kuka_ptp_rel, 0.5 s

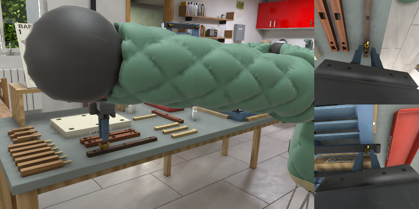R joints 101 53 -100 90 -84 88 -140, 854 -385 104, 0 0 -100, 7 100 0, 21. L joints 115 68 -118 118 96 -81 112, 659 394 60, -1 0 -100, -91 42 0, 25. Torso joints 534. Base. Camera 12 930 364, 61 -76 -23, -78 -63 3

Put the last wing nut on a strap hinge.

L: PTP_REL {A1 -1.19, A2 -0.10, A3 -0.26, A4 0.26, A5 -1.46, A6 1.08, A7 0.09}
L: GRIP(21.0)
